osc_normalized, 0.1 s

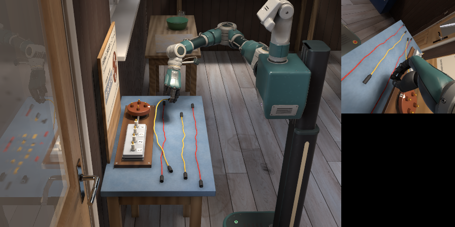R 463 -205 114, 21 -6 -98, -6 100 -8, 9, tips 15 31 124, 24 55 126, 6 57 125, -10 43 56, -22 42 50. Base. Camera 488 1500 1001, -1 -87 -49, -100 1 0

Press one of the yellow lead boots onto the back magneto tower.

[-0.002, -0.004, 0.025, -0.018, -0.084, -0.163, 1.00, 0.000, 0.000, 0.000, 0.000, 0.000, 0.000, 0.000, 0.000, 0.000, 0.000, 0.000, 0.000, 0.000, 0.000, 0.000, 0.000, 0.000, 0.000]
